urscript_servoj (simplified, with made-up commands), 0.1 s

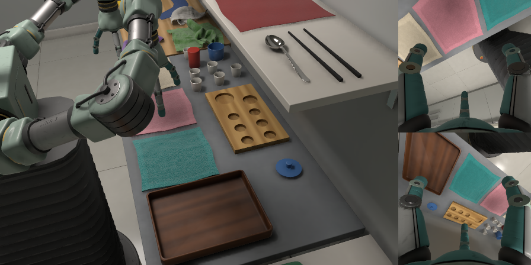R joints 115 28 -84 100 -111 129 119, 443 -111 333, -1 0 -100, 0 100 0, 142, tips 0 -82 147, 71 41 147, -71 41 147. L joints 111 51 -81 119 -114 133 -67, 387 240 296, 0 0 -100, 0 -100 0, 142, tips 0 82 147, 71 -41 147, -71 -41 147. Torso joints 329. Base. Camera 343 -947 899, 19 74 -65, 95 -30 -6
right: servoj([2.0040, 0.4945, -1.4637, 1.7449, -1.9443, 2.2578, 2.0828])
right: rq_move(0)
right: set_thumb([0.000, -0.082, 0.147])
right: set_index([0.071, 0.041, 0.147])
right: set_middle([-0.071, 0.041, 0.147])
left: servoj([1.9404, 0.8972, -1.4097, 2.0778, -1.9967, 2.3250, -1.1712])
left: rq_move(0)
left: set_thumb([0.000, 0.082, 0.147])
left: set_index([0.071, -0.041, 0.147])
left: set_middle([-0.071, -0.041, 0.147])
set_torso([0.329])
set_base([0.000, 0.000, 0.0000])

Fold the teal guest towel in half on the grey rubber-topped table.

right: servoj([2.0076, 0.4919, -1.4571, 1.7560, -1.9423, 2.2608, 2.0949])
left: servoj([1.9438, 0.9074, -1.4036, 2.0907, -1.9925, 2.3269, -1.1670])
set_base([0.006, -0.001, -0.0390])
